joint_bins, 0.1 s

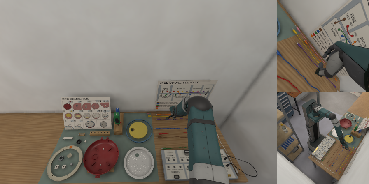R joints 4 69 80 -9 -18, 728 -40 152, 7 -19 -98, 98 19 4, 13, tips 18 27 106, 17 66 108, 7 44 74. Torso joints 866. Base. Camera 23 182 1026, 74 8 -66, 10 -99 0

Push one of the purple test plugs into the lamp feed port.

124 140 107 140 135 33 128 128 128 128 128 128 128 128 128 128 128 128 128
